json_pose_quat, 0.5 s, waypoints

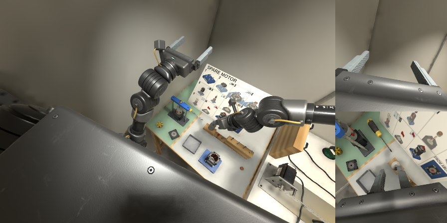R 515 -76 172, 32 34 -88, 74 -68 1, 31. L 544 138 522, 93 -30 20, -32 -95 7, 110. Base. Camera 112 31 770, 48 24 -85, 44 -90 0
{"right": {"position": [0.515, -0.076, 0.172], "rotation": [0.093, -0.888, -0.392, -0.221], "gripper": 0.031}, "left": {"position": [0.544, 0.138, 0.522], "rotation": [0.147, 0.627, -0.073, 0.762], "gripper": 0.110}, "base": [0.000, 0.000, 0.000]}

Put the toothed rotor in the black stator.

{"right": {"position": [0.539, -0.070, 0.150], "rotation": [0.169, -0.767, -0.577, -0.224]}}
